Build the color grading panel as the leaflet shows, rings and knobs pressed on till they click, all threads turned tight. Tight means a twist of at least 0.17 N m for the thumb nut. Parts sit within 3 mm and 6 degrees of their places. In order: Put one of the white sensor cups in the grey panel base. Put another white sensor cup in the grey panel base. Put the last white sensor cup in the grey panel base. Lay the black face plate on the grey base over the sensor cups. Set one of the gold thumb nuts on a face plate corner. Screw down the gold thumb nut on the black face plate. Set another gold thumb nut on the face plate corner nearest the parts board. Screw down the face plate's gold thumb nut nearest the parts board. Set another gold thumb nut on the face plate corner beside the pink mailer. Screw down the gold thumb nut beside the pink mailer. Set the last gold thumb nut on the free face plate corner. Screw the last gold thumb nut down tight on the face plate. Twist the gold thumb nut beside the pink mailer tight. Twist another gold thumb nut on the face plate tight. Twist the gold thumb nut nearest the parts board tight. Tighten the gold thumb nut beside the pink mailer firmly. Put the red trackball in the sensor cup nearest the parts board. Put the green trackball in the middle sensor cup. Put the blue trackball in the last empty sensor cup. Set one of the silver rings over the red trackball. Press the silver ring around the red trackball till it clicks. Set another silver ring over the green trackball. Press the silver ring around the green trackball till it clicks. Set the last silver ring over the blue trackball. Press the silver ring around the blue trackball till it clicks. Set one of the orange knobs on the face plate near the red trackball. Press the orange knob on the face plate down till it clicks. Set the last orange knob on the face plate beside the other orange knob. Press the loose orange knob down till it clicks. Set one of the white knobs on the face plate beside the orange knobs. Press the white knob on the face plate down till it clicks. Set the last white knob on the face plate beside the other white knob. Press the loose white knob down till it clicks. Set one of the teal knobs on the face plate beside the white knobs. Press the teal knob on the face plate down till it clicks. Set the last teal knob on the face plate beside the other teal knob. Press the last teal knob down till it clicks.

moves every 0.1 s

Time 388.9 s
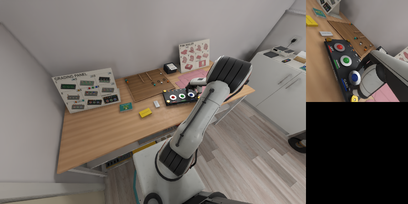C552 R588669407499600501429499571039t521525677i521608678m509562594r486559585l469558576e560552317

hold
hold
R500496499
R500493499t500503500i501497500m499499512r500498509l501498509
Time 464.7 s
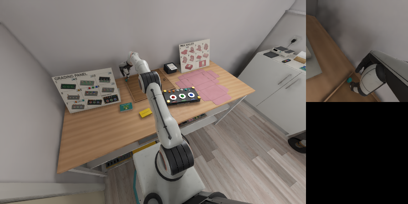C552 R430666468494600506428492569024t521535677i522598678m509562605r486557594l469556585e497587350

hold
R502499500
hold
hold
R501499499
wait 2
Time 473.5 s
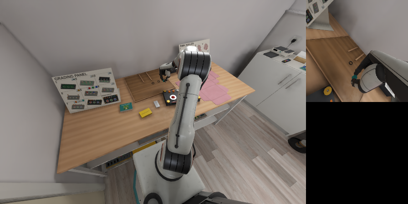C552 R530657442500600501428499569004t522548676i523583678m509563591r486560582l469559574e536553329

R552500487499499500500
R552499487
R552500486
R552500486
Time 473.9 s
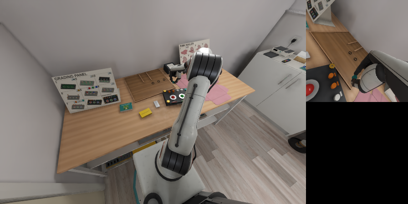C552 R552657436499600501427499568004t522548676i523583678m509563591r486560582l469559574e545554328

R553500486
R552500486
R552501486
R551503486
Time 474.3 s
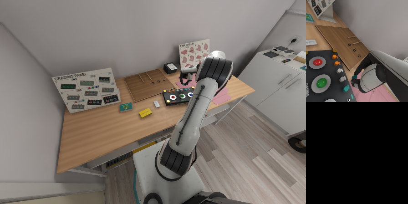C552 R575657431499600501427499568004t522548676i523583678m509563591r486560582l469559574e554557327

R546507487t501506499
R539511489
R524511493
R511510496
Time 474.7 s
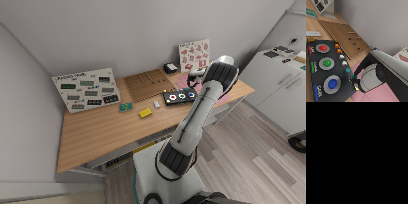C552 R589662427499600501427499568004t522548676i523583678m509563591r486560582l469559574e562562328

R502506499
R501502499500499499500
hold
R499499499
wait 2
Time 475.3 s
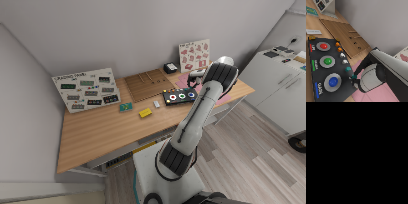C552 R590663427500600500427500568004t522548676i523583678m509563591r486560582l469559574e563563328

hold
hold
R499499499
R498499499
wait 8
R499499498
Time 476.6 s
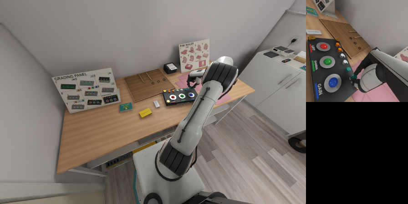C552 R590663427500600500427500568004t522548676i523583678m509563591r486560582l469559574e563563328

R498500497
R498500496
R498500496
R498500496
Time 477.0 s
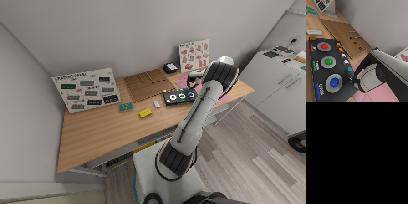C552 R589664426500600501427500568004t522548676i523583678m509563591r486560582l469559574e563562328

R498501496
R498501497
R499501499
R499501500
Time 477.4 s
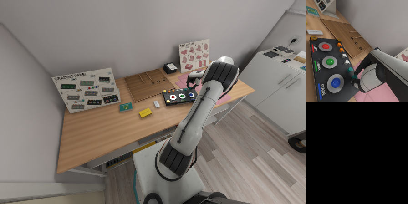C552 R589665425500600501427500568004t522548676i523583678m509563591r486560582l469559574e562562327

R499501501
R499502501
R499503499
R499504498
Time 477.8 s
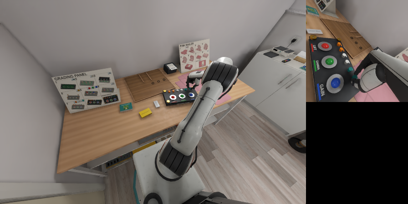C552 R588666426500600500426500568004t522548676i523583678m509563591r486560582l469559574e563563328

R500504499
R500504499
hold
hold
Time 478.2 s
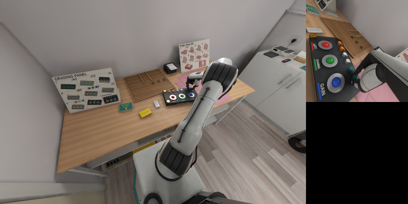C552 R589668426500600500427500568004t522548676i523583678m509563591r486560582l469559574e563563328

Rt501505499i500496499
Rt500502499i500498499
Rt500499500i501500500
Rt500499500i500501500
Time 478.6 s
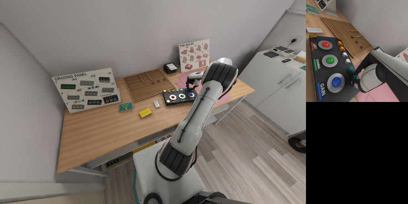C552 R589668425500600500427500568005t522547676i523584678m509563591r486560582l469559574e563563328

Rt500498500i500502500
Rt500498500i499502500
Rt500496500i499505500m500500501r500500501l500500501
Rt500491500i499510500m500500503r500500504l500500503
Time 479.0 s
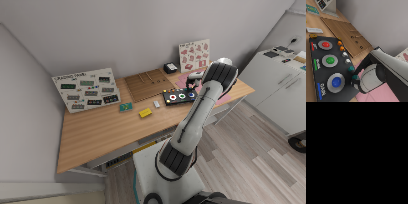C552 R589668425500600500427500568009t522545677i522587678m509563591r486560582l469559574e563563328

Rt500491500i499511500m500496506r500499505l500500505
Rm500499509r500499505l501497507
Rm500501506r500501505
Rm500502505r500500503l501498504
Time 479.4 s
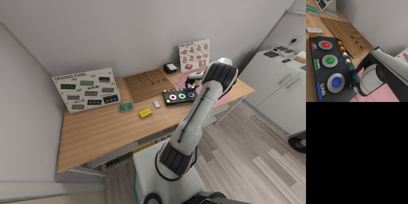C552 R589668425500600500427500568022t521536676i522598678m509561600r486559589l470556582e563563328

Rm500500503r500500503
R499495499m500500503l500500502
R499491499m500500503r500499502
R498488501
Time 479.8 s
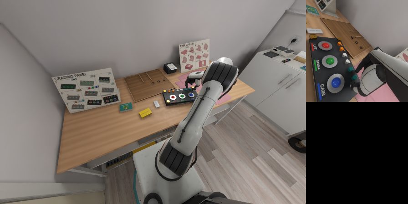C552 R588666425500600500427500568023t521536676i522598679m509561604r486558592l469555585e563562328

R497487503r500499502
R492490507
R487495511499500500500
R486500511
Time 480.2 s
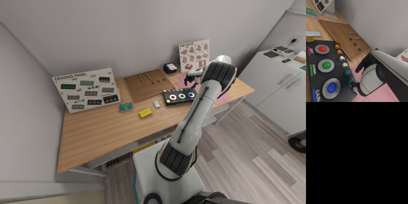C552 R585663429500600500427500568023t521536676i522598678m509561605r486557594l469555585e561562329

R489501509
R493504504
R497508501
R500510499
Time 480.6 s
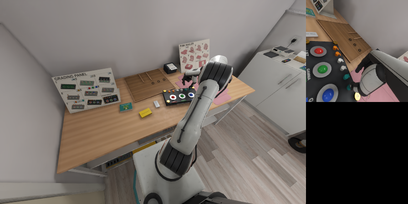C552 R582664432500600499427500568022t522536676i522598678m509561605r486557594l469555585e560564331

R500512498
R499515498501500500500t499498501
R499518498t498498501
R499519498
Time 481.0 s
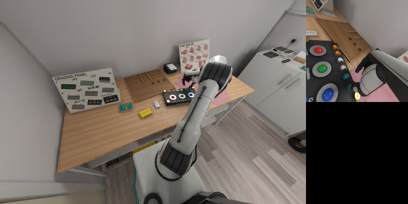C552 R583665432501600499427502568021t523537676i522598678m509561605r486557594l469555585e560564332

Rt497497501
hold
Rt497496502
R499518498t497495502
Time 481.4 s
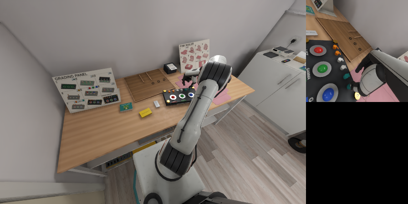C552 R583665432502600498427503569021t523537676i522598678m509561605r486557594l469555585e560564332

R499514498501500501500t496495502
R499508498500500500500t496493501i500501499
R500493499t496486501i500506500
R501476499t497479500i500512500
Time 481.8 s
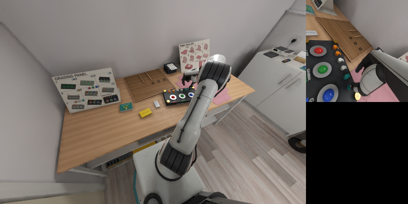C552 R582664432504600497427505569028t520531677i522600678m509562605r486557594l469555585e559563331

R501457498t500481499i499516500
R499449496t503487499i500517499
R494456484t503488500i500516500
R488467469i500511500
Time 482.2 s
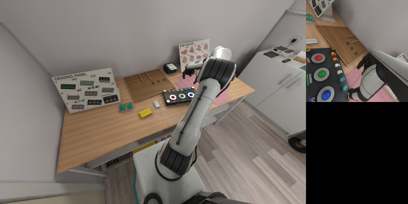C552 R582648431503600499427503569057t520512676i521619678m509562605r486557594l469555585e556556325

R484479457t500496500
R483489453
R483495454
R485498458
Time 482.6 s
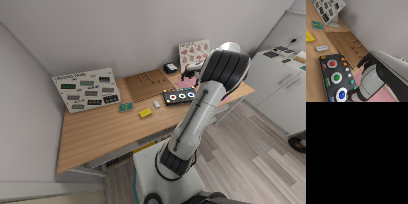C552 R576640413503600500427502569067t521506677i521627678m509562605r486557594l469555585e548543309

R488500469
R492500480
R496500490
hold
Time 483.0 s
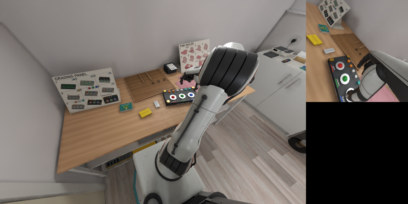C552 R571640402503600499427502569067t521506677i521627678m509562605r486557594l469555585e544539302

hold
hold
hold
hold
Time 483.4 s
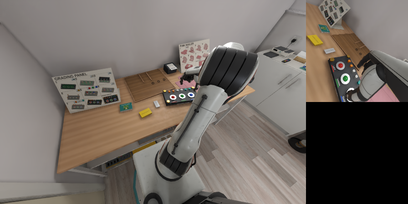C552 R571640401502600498427503569067t521506677i521627678m509562605r486557594l469555585e544539303

hold
hold
hold
hold
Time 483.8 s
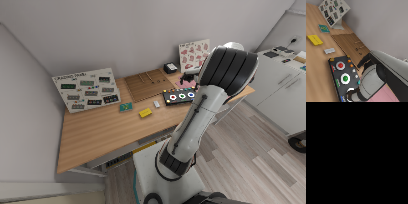C552 R571640401502600498427503569067t521506677i521627678m509562605r486557594l469555585e544539303

hold
hold
hold
hold
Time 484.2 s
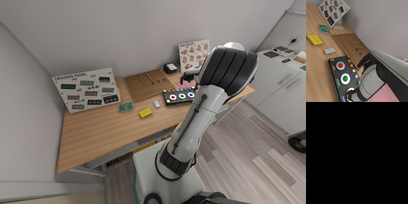C552 R571640401502600498427503569067t521506677i521627678m509562605r486557594l469555585e544539303

done
